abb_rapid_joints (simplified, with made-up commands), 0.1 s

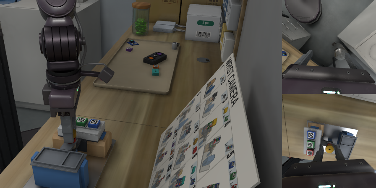R joints 29 115 -114 82 -8 31 -79, 4 -704 855, 1 1 -100, -42 -91 -1, 36. L joints -30 116 11 108 -63 15 121, 410 421 975, 0 0 -100, 0 100 0, 110. Torso joints 769. Base. Camera -131 -1259 1251, 43 77 -47, 88 -48 3
T_ROB_R: MoveAbsJ [29.3,115.4,-114.0,81.8,-8.0,30.6,-79.4], v10, fine, tool0;
T_ROB_R: g_MoveTo 35.8;
T_ROB_L: MoveAbsJ [-30.0,115.9,11.5,108.3,-63.2,14.8,121.2], v10, fine, tool0;
T_ROB_L: g_MoveTo 110.0;
Set_torso [768.7];
Set_base [0.0,0.0,0.0];

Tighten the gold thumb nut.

T_ROB_R: MoveAbsJ [29.4,115.4,-114.0,81.8,-8.0,30.6,-79.3], v10, fine, tool0;
T_ROB_R: g_MoveTo 0.0;
Set_base [-0.1,-0.1,0.0];
